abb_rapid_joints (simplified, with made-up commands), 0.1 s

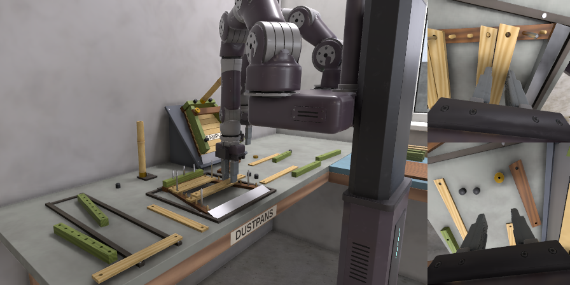R joints 3 43 23 101 1 13 86, 423 -205 135, 0 0 -100, 100 1 0, 44. L joints -33 39 53 86 -3 1 127, 314 23 53, 1 0 -100, -100 0 -1, 26. Torso joints 820. Base. Camera -307 820 388, 64 -74 -20, -75 -66 0
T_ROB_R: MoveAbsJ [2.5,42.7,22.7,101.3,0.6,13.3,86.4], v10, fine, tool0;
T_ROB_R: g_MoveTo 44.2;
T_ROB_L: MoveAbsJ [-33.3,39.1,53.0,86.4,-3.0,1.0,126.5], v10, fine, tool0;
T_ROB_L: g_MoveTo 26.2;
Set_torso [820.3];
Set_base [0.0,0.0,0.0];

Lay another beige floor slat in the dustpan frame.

T_ROB_L: MoveAbsJ [-33.1,40.2,53.0,85.6,-2.7,0.8,126.6], v50, fine, tool0;
T_ROB_L: g_MoveTo 0.0;
